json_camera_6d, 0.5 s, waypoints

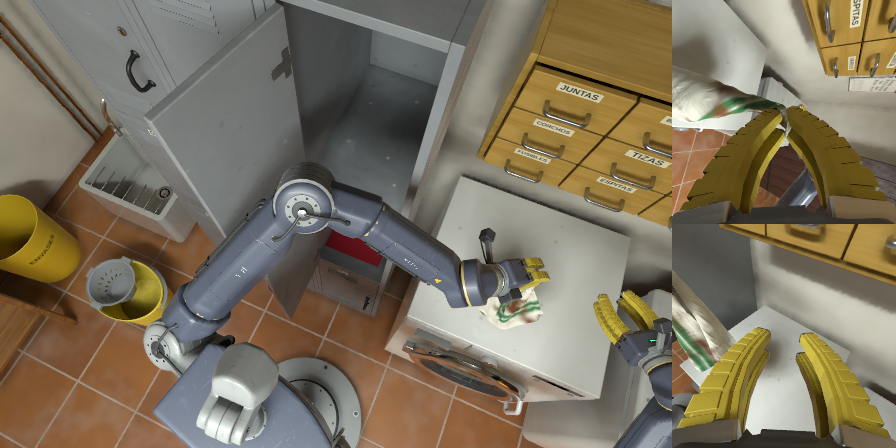R 644 175 1020, -13 -68 72, 99 -14 5, 36. L 445 108 960, 84 -2 54, 48 -44 -76, 0. Camera 2229, -1 -39 -92
{"right": {"position": [0.644, 0.175, 1.020], "rotation": [-0.066, -0.721, -0.689, 0.989, -0.137, 0.048], "gripper": 0.036}, "left": {"position": [0.445, 0.108, 0.960], "rotation": [-0.253, -0.899, 0.358, 0.479, -0.438, -0.761], "gripper": 0.000}}

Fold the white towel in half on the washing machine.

{"right": {"position": [0.628, 0.245, 1.067], "rotation": [-0.101, -0.648, -0.754, 0.958, -0.269, 0.103], "gripper": 0.050}, "left": {"position": [0.440, 0.089, 0.930], "rotation": [-0.444, -0.699, 0.560, 0.436, -0.715, -0.546], "gripper": 0.000}}
